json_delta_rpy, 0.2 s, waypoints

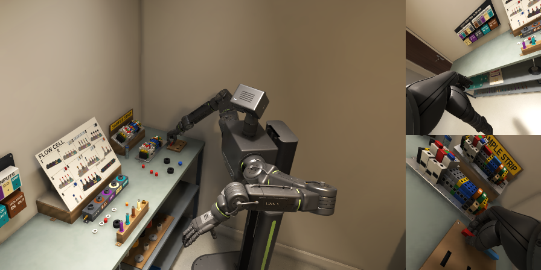R 293 -652 28, 0 0 -100, 85 -53 0, 3, tips 13 31 104, 20 46 105, 5 46 105, -8 34 53, -18 33 48. L 362 465 351, 0 0 -100, -100 0 0, 81, tips 13 10 103, 18 -89 104, 3 -90 105, -11 -90 102, -24 -88 86. Base. Camera 589 1232 1193, -22 -84 -49, -97 21 8

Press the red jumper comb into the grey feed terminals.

{"right": {"position": {"x": 0.5, "y": 0.7, "z": 5.4}, "grip": 0.00, "thumb": {"thumb_x": 2.0, "thumb_y": 16.0, "thumb_z": -6.0}, "index": {"index_x": -1.8, "index_y": -8.3, "index_z": -3.8}, "middle": {"middle_x": -1.0, "middle_y": -10.1, "middle_z": -4.9}, "ring": {"ring_x": -0.1, "ring_y": 0.1, "ring_z": -1.6}, "little": {"little_x": 0.5, "little_y": 0.0, "little_z": -1.6}}, "left": {"position": {"x": -0.4, "y": 0.2, "z": 0.1}}, "base": {"forward": 0.0, "left": -0.1, "turn_left": 0.0}}
